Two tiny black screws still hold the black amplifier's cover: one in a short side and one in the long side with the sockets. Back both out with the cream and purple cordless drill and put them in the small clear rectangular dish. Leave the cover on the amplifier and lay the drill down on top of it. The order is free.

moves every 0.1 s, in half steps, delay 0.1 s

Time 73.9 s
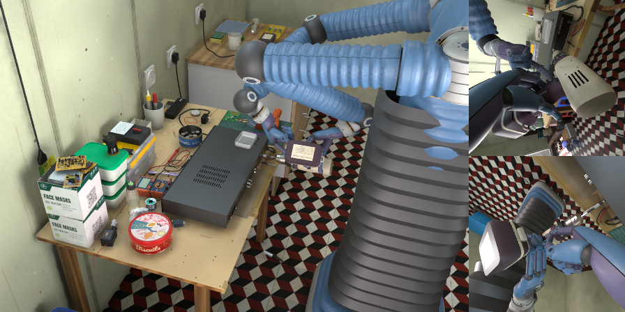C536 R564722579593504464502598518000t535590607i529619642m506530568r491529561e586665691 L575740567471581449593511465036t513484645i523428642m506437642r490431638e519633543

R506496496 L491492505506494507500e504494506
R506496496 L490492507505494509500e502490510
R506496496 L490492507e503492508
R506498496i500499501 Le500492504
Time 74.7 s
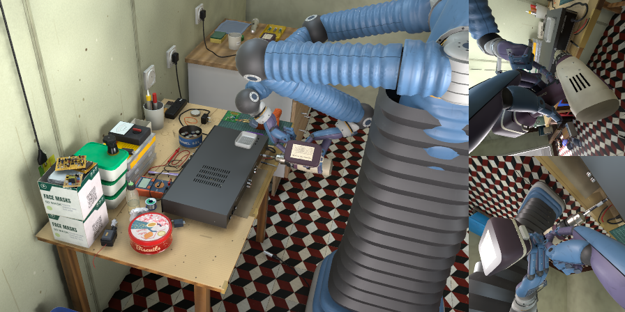C536 R566722579593505464502598518000t535590607i530619642m506530568r491529561e587665691 L574740567470580448594514468036t511486646i523431642m506439642r491432638e520633545

Ri500498501
R508496497
R513496495 L493492506505496504500
R514496493
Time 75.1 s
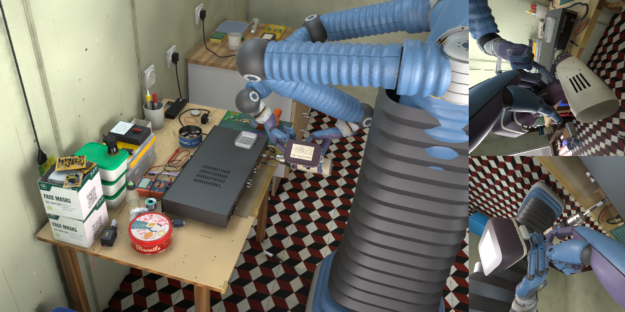C536 R566722579593505464502598518000t535590607i530619642m506530568r491529561e587665691 L574740567470580448594514468036t511486646i523431642m506439642r491432638e520633545

R512498492i499497501
hold
Ri499497501
Ri499496501
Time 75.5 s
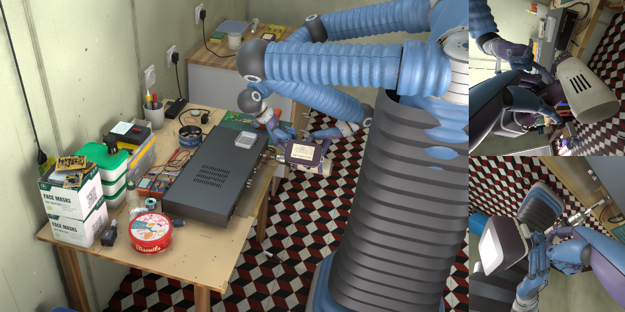C536 R567722578593506464501598519000t535590607i530619642m506530568r491529561e587665691 L575740567470580448594514468036t510487645i523432642m506439642r491433637e520633545

R508496497
R505498498 L493492506
R498498499 L496492505
R496498500
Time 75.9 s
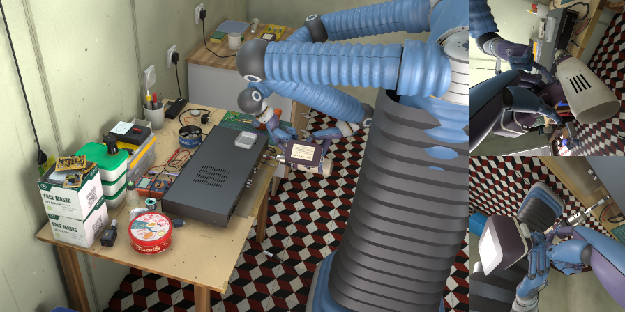C536 R567722578593506464501598519000t535590607i530619641m506530568r491529561e587665692 L575740567470580449594514469036t510487645i523432642m506440642r491433638e520633545

hold
R502496496i499496502 L494492504503500503500
hold
L496492505
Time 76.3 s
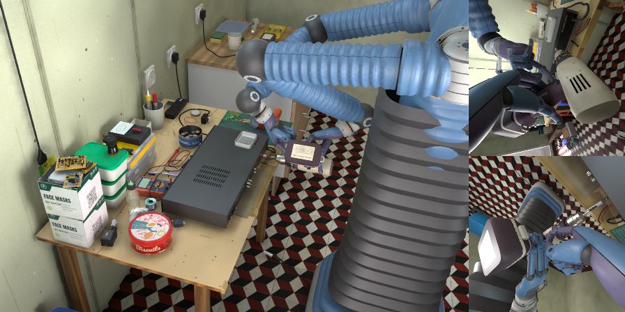C536 R566722579593505464502598518000t535590607i530619642m506530568r491529561e587665691 L575740567470580449594514468036t510487645i523432642m506439642r491433638e520633545

Ri499496501
hold
R506498496i499496501 L497492503504498502500
R509496495 L499492502504500502500
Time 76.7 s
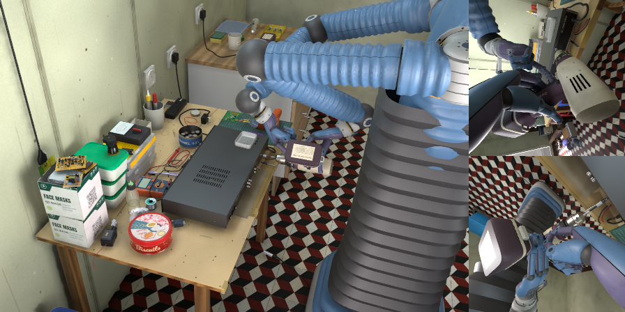C536 R566722579593505464502598518000t535590607i530618642m506530568r491529561e587665691 L575740567470580448594514468036t511487645i523432642m506439642r491433638e520633545

R511496494
R512496492i499496502
R511496494
hold
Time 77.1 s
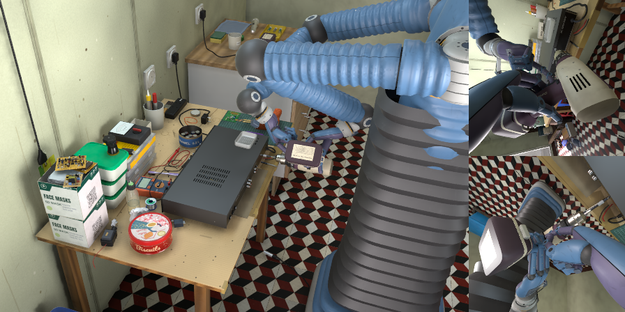C536 R567722578593505464501598518000t535590607i529619641m506530568r491529561e587665691 L575740567470581449594514468036t511486646i523432642m506439642r491433638e520633545

R509496495
L499490502
Ri499495502 L499490502504500502500
hold
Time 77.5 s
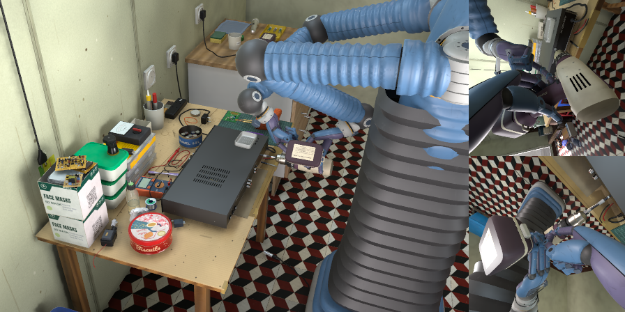C536 R567722578593506464501598519000t535590607i530619642m506530568r491529561e587665692 L575740567470581449594514468036t512486646i523431642m506439642r491433638e520633545

R502498496
R496498498 L499492502
hold
Ri499495501
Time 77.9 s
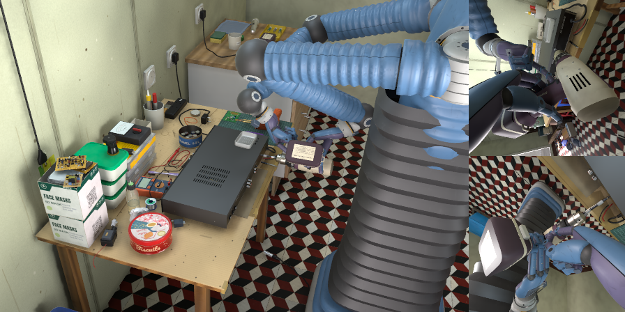C536 R567722578593506464501598519000t535590607i529618642m506530568r491529561e587665691 L575740567471581449594513467036t512486646i523431642m506439642r491433638e520633545

R503496497
hold
hold
R509496495
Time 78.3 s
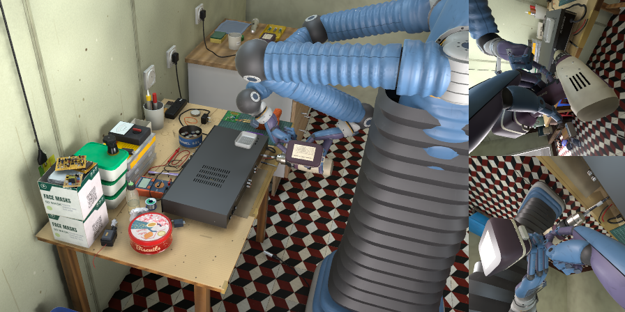C536 R566722579593505464502598518000t535590607i529618642m506530568r491529561e587665691 L575740567471581449594513467036t512486646i523431642m506439642r491433638e520633544

R512496492e497498497 L499492502
R512496492 L499492502503500503500
L499490502
Ri500495502
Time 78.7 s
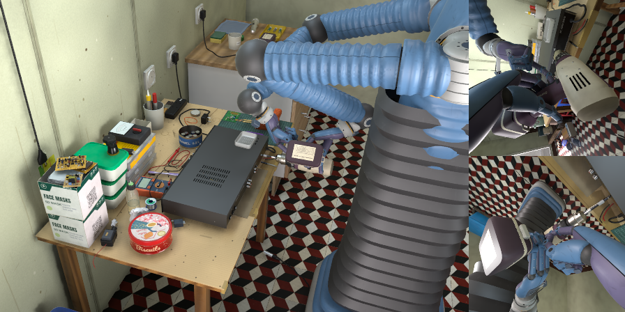C536 R567722578593506464501598519000t535590607i529618641m506530568r491529561e587664691 L575740567471581449594513467036t512485646i523431642m506439642r491433638e520633545

R507496494 L500492500504500502500
Li498515495r499505498
Ri500495502 L502490501t503471499i498516495
R502496496 L502490501
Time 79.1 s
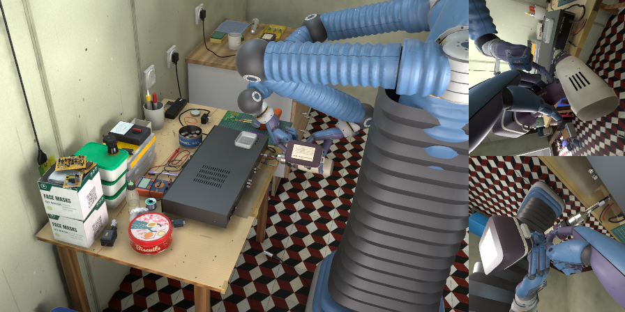C536 R567722578593506464501598519000t535590607i529619641m506530568r491529561e587664692 L575740567471581449593512466035t512485646i523430642m506438642r491432638e520633545

R498496499
R498496499
Ri500495502
hold
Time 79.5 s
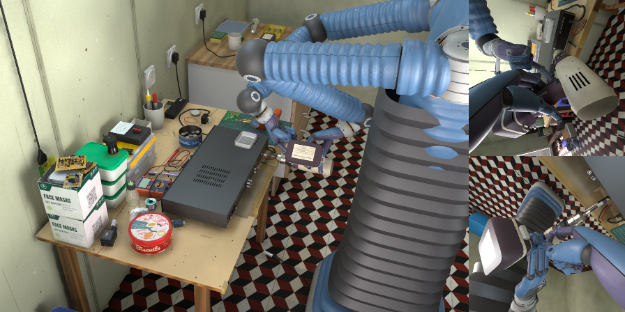C536 R566722579593506464501598519000t535590607i529618642m506530568r491529561e587664691 L576740567471581449593513466034t512484646i523430642m506438642r491432637e520633545

Ri500495502
hold
R503498495 Lt502473498m500508496
hold
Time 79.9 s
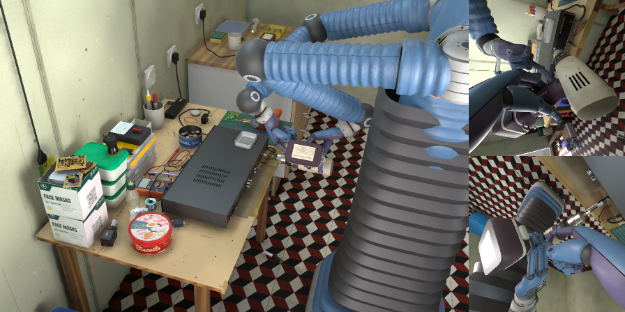C536 R566722579593505464502598519000t535590607i530618642m506530568r491529561e587664691 L576740567471581449593513466034t512484646i523430642m506438642r491432637e520633545

R500496496
R499496497
R499496497i501496501
R501496498i501497501 Lt502471499r499504499
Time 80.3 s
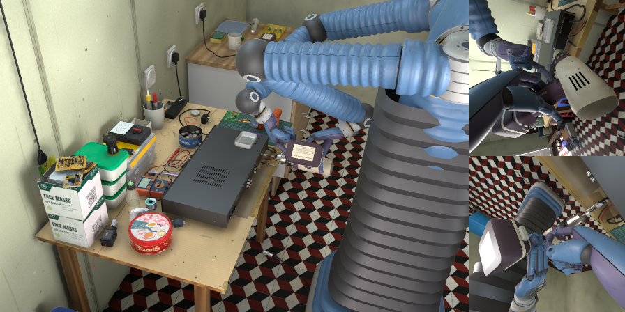C536 R566722579593505464502598519000t535590607i529617643m506530568r491529561e587664691 L575740567471581449593513467036t512485645i523430642m506438642r491432637e520633545

R499496497
hold
R499498497i500499500
R498498499
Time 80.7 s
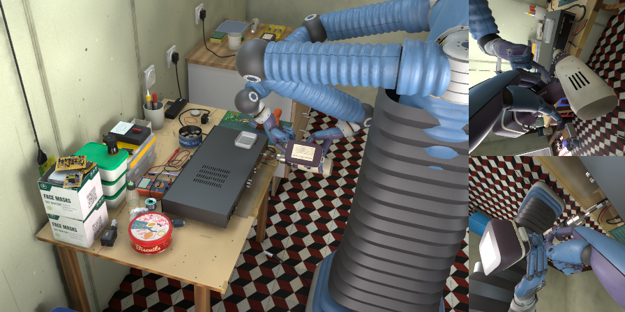C536 R565722579593505464502598518000t535590607i530616643m506530568r491529561e586665691 L575740567471581449593513467036t512485646i523430642m506438642r491431638e520633545

R496498500i500501500
R496498500i500502499 L503490499502500501500
Ri500502499
hold
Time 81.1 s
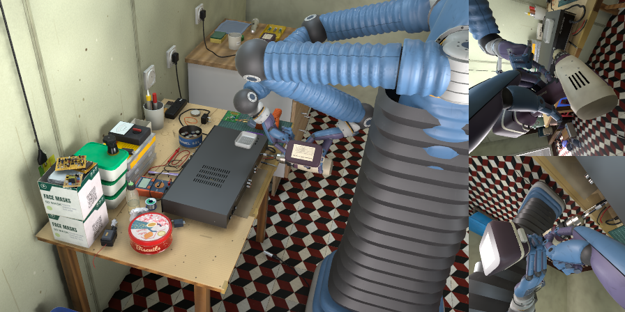C536 R564722579593504464503598518000t535590607i530616643m506530568r491529561e586665690 L575740567471581449593512466036t512484646i523429642m506438642r491431638e520633545

R501496498
Ri499501500
hold
hold
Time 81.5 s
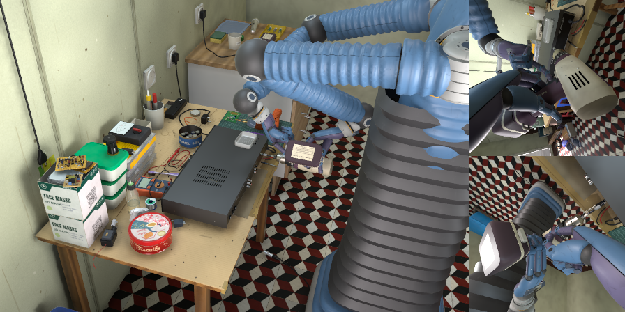C536 R564722579593504464503598518000t535590607i530618642m506530568r491529561e586665690 L575740567471581448593512466036t512484646i523429642m506438642r491431638e520633544

R496494500
R488490503
R482486505
R480482506
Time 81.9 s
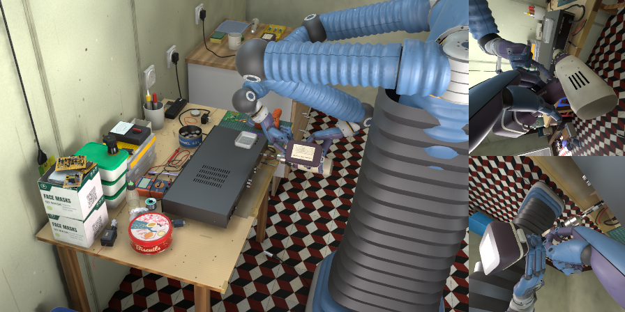C536 R563722580593504464503598518000t535590607i529618642m506530568r491529561e586664690 L575740567471581448593512466036t512484646i523429642m506438642r491431638e520633544

R479474508
R479466508
R481464509
R486466507 Lt501472499m499509496
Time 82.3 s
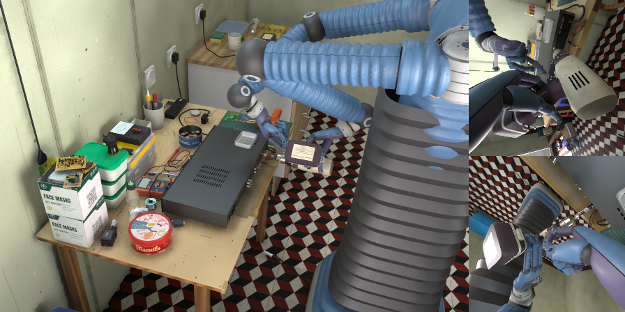C536 R558717582593504464503598518000t535590607i529618642m506530568r491529561e585662690 L575740567471581448593512466036t512484646i523429642m506438642r491431638e520633544

R489470506
R491476505
R495484502
hold
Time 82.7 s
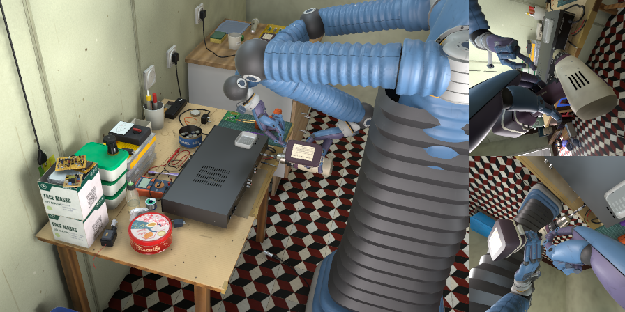C536 R555712584593504464502598518000t535590607i529618642m506530568r491529561e584659691 L575740567471581449593512466035t512483646i523429642m506438642r491431638e520633544

hold
hold
Rt500498503m500500501
Rt499479520i499498500m500498513r500500501
Rt494448535i496495500m499512547r500501503
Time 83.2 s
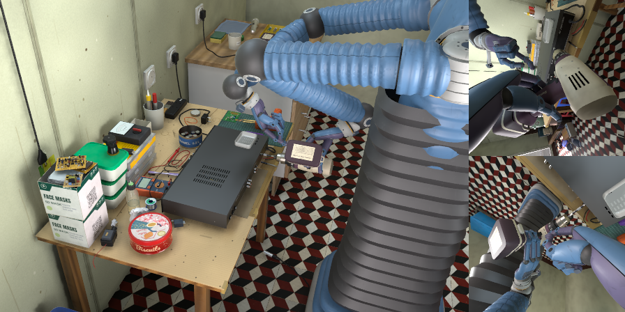C536 R555711584593504464503598518000t535588610i529618642m506530569r491529561e584658691 L575740567471581449593512466035t512483646i523429642m506438642r491431638e520633544

Rt486409531i495494500m500547567r500501505
Rt483414512i496495500m498572554r500501506
Rt487443497m499556523r500502506
Rt493471492m503535503 Lt500473499
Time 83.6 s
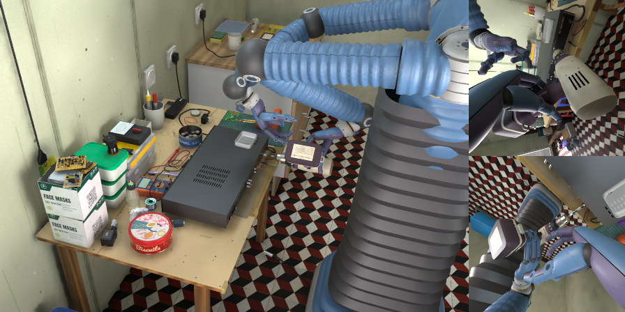C536 R555711584593504464503598518092t520492645i524611642m504587642r491530567e584658691 L575740567471581449593512466035t512483646i523429642m506438642r491431638e520633544

Rm502516500
hold
hold
Rm500501500
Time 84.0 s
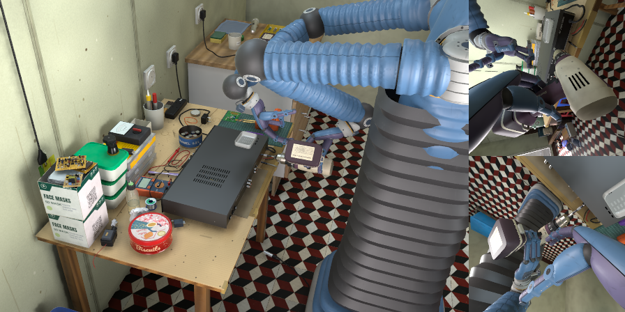C536 R555711584593504464503598518116t515473638i524610642m506610642r491531570e584658691 L575740567471581448593512466033t511482646i523429642m506438642r491431638e520633544

hold
hold
hold
hold
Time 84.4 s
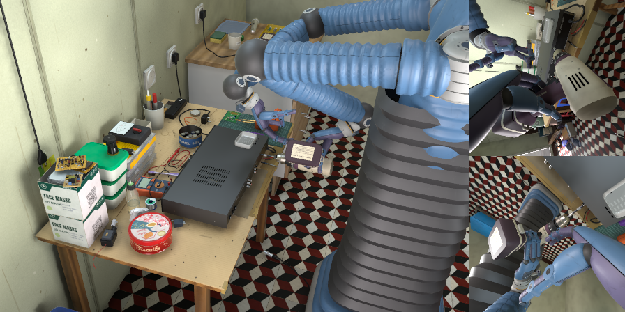C536 R555711584593504464503598518116t515473638i524610642m506611642r491531570e584658691 L575740567471581448593512466033t511482646i523429642m506438642r491431638e520633544

hold
hold
R501498503498496504500t500514503i500497500m500497500
R499496506497494507500t500522504i500494500m500494500
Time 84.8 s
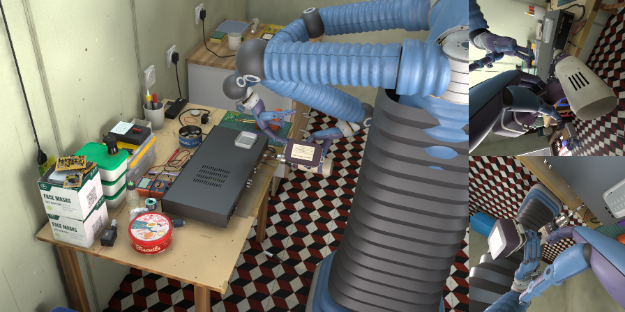C536 R555711584593504464502598518116t515473638i523610642m506611642r491531570e584658691 L575740567471581448593512466033t511482646i523429642m506438642r491431638e520633544

R496496509495492511500t500523503i500491500m500491500
R494496513494490513500t500517502i500490500m500490500
R493496519492488516500i500490500m500490500
R492496523491486520500t500502497i500490500m500490500
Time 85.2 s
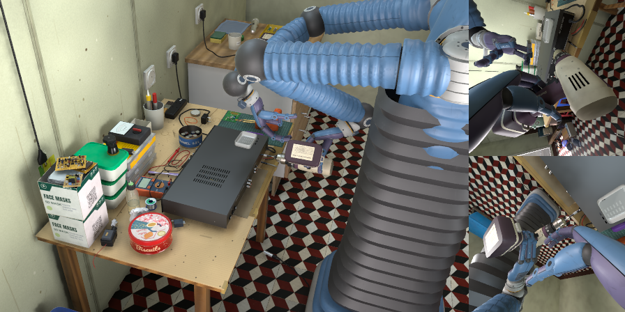C536 R554711587595510470493599514082t515502647i523599642m506599642r491531570e584657692 L575740567471581448593512466033t511482646i523429642m506438642r491431638e520633544

R491496524490482522500t499491496i500490500m500490500e506482516
R492496527491480524500t499495499i500490500m500489500 Le501494503
R491496529490480526500t500495496i500489500m500489500
R490494531487480527500t501501498i500489500m500489500
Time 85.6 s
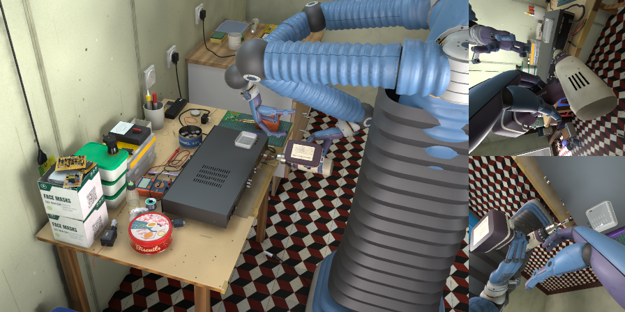C536 R552712594595525481476597505076t514494643i523585642m506585642r491531570e586654696 L575740567471581448593512466033t511482646i523429642m506438642r491431638e520633545

R491494529487480527500t500504500i500489500m500490500
R490496531487480527500t500508501i500490500m500490500
R491496529487480527500t500510502i500490500m500490500
R492494532487480527500t500510502i500490500m500489500
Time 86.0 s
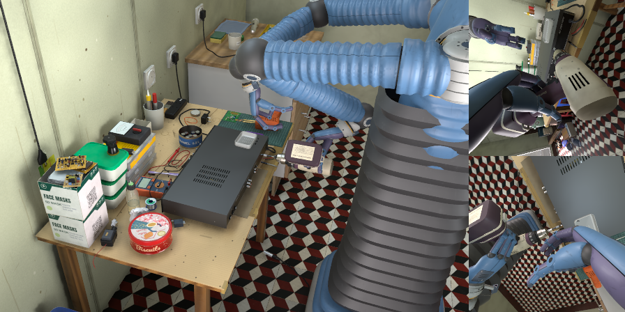C536 R549713601591542491458590491056t515500643i523571642m506572642r491531570e589651701 L575740567471581448593512466033t511482646i523429642m506438642r491431638e520632545

R492494532487480527500t500511501i500490500m500489500
R492496532488480525500t500511501i500495500m500495500
R493496530488480525500t500511500i500496500m500497500
R493496530487480527500t500511500
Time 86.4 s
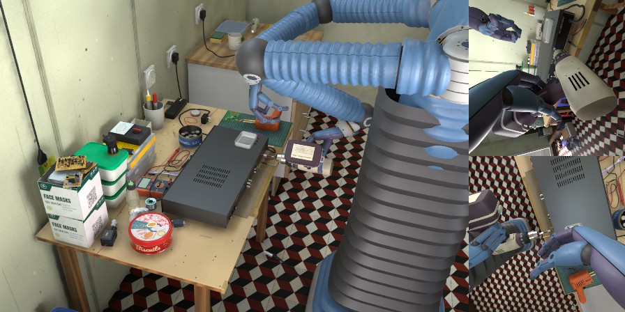C536 R547713609582558500444579477032t515514644i523561642m506561642r491531570e595649707 L576740567471581448593512466033t511482646i523429642m506438642r491431638e520632545

R493496530487480527500t500501500m500498499
R492498527487480527500t500504501i500497499m500496499r500500498
R490502522488480525500t500503500i501500500m500499500r500500501
R489504515488480525500t500503500i500499500r500500501
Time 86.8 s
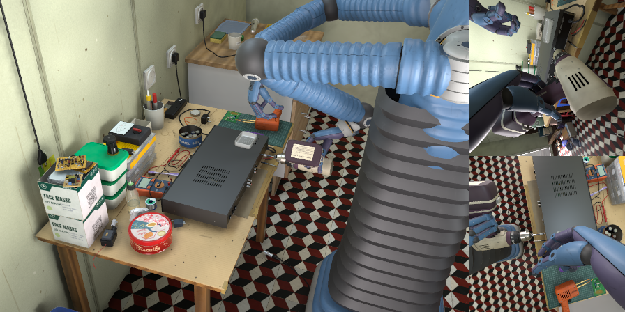C536 R544714615568573505434564461021t515521645i524557642m506557642r491531569e603649714 L576740567471581448593512466033t511482646i523429642m506438642r491431638e520632545

R486506511487480527500t500506500i499498499m500499499r500501498e528504520
R486508511487480527500t500501500i500501500m500501500r501500500
R489508510487480527500r500500501
R488508512487480527500
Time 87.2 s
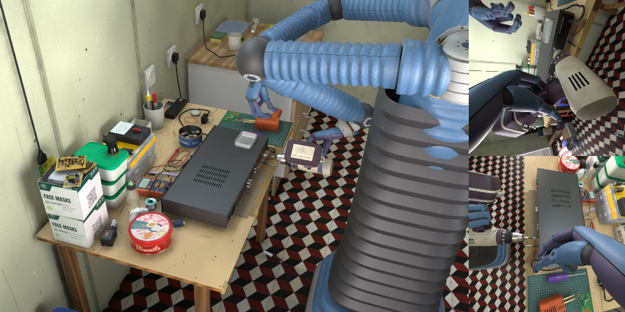C536 R540717618552585507430547446017t515525645i524557642m506558642r492532570e609649718 L575740567471581448593512466033t511482646i523429642m506438642r491431638e520632545

R488508512487480527500
R488508512487480527500
R488508512487480527500 Lt502475498i499518495
R488510512488480525500
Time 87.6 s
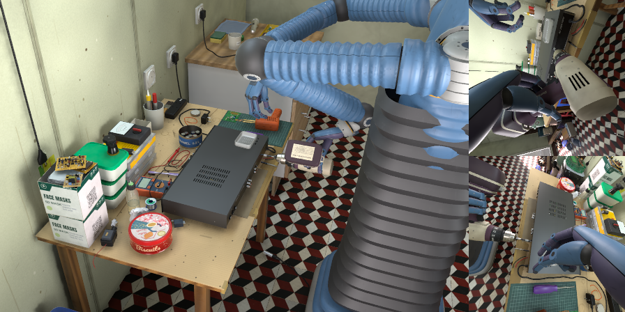C536 R536720621533594505432528433019t515524645i524559642m506559642r491532571e617652722 L576740567471581448593512466033t511482646i523429642m506438642r491431638e520632545

R488510512488480525500
R487510514487480527500
R487510514487480527500
R489512515487480527500
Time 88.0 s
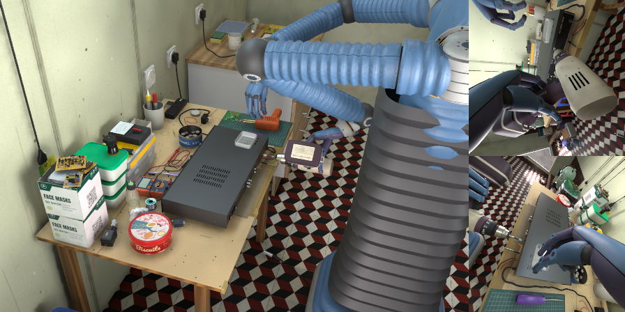C536 R532723624514599501439509421019t515524645i524559642m506559642r491532571e625655725 L575740567471581448593512466035t511484646i523429642m506438642r491431638e520632544

R488512512487480527500
R487512514487480527500
R487510514487480527500
R488514512488482525500e529516505
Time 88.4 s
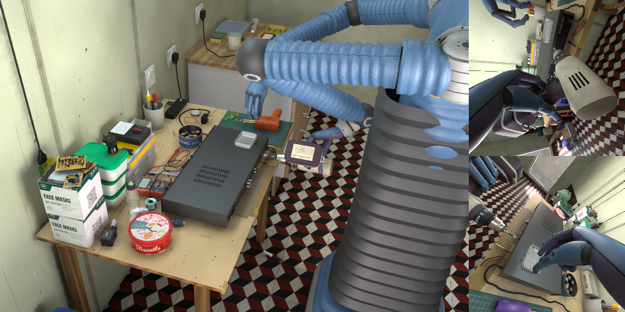C536 R528726627496600493451491413019t515524645i524559642m506559642r491532571e633658727 L576740567471581448593512466035t511484646i523429642m506438642r491431638e520632544

R490526508490484522500
R489540504492486518500
R493548497494490513500
R494548493496492509500
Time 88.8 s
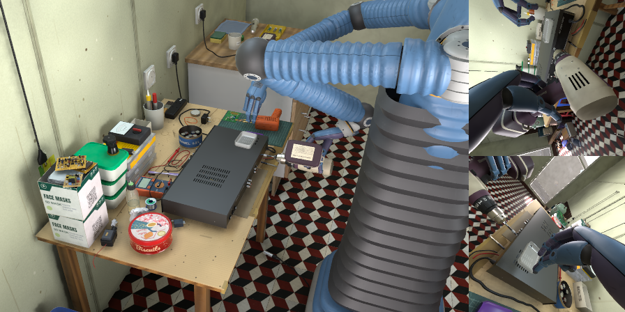C536 R525733629482597484463479409019t515524645i524559642m506559642r491532571e638662727 L576740567471581448593512466035t511484646i523429642m506438642r491431638e520632544

R497538492497496505500
R498528495498498504500
R500514496
hold
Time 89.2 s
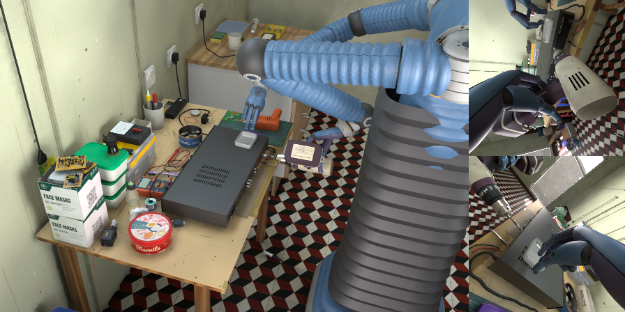C536 R524740628479596482467476409019t515524645i524559642m506559642r491532571e639668725 L575740567471581448593512466035t511484646i523429642m506438642r491431638e520632544

hold
R502496496
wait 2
R501508498
R501520498t500500499i500498500m500499500e496510494
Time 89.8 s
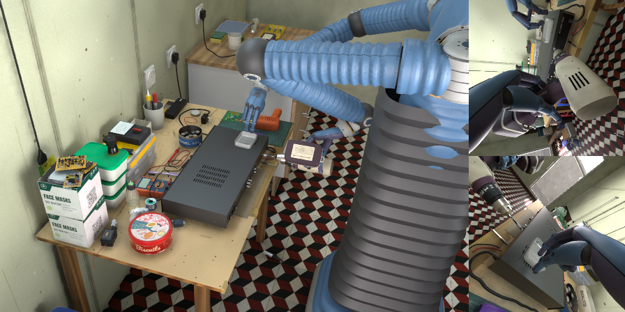C536 R524741628479596482467476409019t515524645i524559642m506559642r491532571e639669725 L575740567471581448593512466035t511484646i523429642m506438642r491431638e520632544

R502526496t500504499i500495500m500495500e496512494
R502520496
R503510497t500505500i500495500m500495500
Rt500505499i500495500m500495500
